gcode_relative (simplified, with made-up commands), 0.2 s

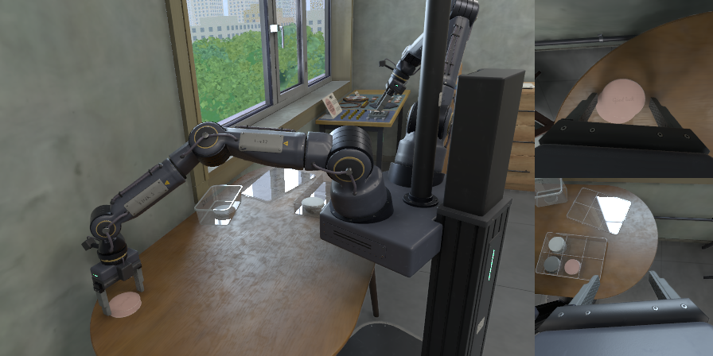R 398 -473 1064, 43 27 -86, 53 -84 0, 88. L 419 672 763, 0 0 -100, 26 -97 0, 94. Base. Camera -460 919 1398, 70 -61 -37, -68 -73 -6

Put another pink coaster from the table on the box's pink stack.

T2 G91 G1 X0.1 Y0.0 Z-0.5 A0.0 B0.0 C0.0 S77.8
